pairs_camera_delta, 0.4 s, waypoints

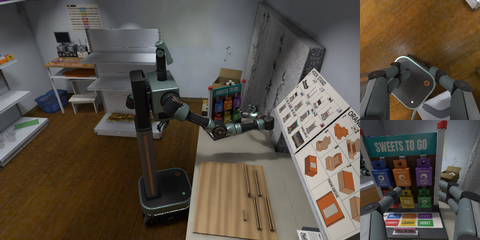R 462 -79 1648, -40 -42 81, 91 -25 32, 74, tips 0 -46 146, 12 45 147, -12 45 147. L -164 80 2094, -33 76 56, 69 -22 69, 39, tips 0 29 146, 12 -28 146, -12 -28 147. Base. Camera 1878, -3 -84 -55

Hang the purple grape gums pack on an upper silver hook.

R: position x=-40 y=+33 z=-48 rotation rx=+0.1 ry=-0.1 rz=+0.0 grip=+12 thumb thumb_x=+0 thumb_y=-6 thumb_z=+0 index index_x=+0 index_y=+6 index_z=+0 middle middle_x=+0 middle_y=+6 middle_z=+0 | L: position x=+0 y=+0 z=+0 rotation rx=+0.0 ry=+0.1 rz=-0.1 grip=-1 index index_x=+0 index_y=+0 index_z=+0 middle middle_x=+0 middle_y=+0 middle_z=+0 | base forward=+0 left=+0 turn_left=+0.0
